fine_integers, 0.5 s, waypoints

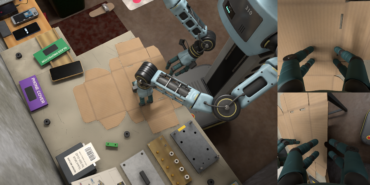R 340 12 26, 56 1 -83, -83 -2 -56, 26, tips 19 -21 131, 19 21 131, -19 21 131, -19 -21 131. L 519 78 17, 1 -1 -100, 0 100 -1, 50, tips 18 34 131, 19 -33 131, -19 -33 131, -19 34 131. Base. Camera 745 471 1114, -18 -35 -92, -93 35 5
34042,1240,2621,-18954,18586,-5738,2559,1857,-2103,13075,1857,2077,13105,-1857,2077,13105,-1857,-2080,13106,51852,7819,1710,-17,31336,-125,5006,1847,3356,13126,1857,-3270,13094,-1857,-3278,13118,-1857,3359,13107,0,0,0

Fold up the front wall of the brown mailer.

36345,1113,1908,-19002,18539,-5688,2564,1857,-2061,13102,1857,2063,13081,-1857,2063,13081,-1857,-2067,13082,51685,7912,588,-3,31416,6,4967,1933,3326,13161,1857,-3326,13144,-1857,-3330,13150,-1857,3294,13147,-13,21,0
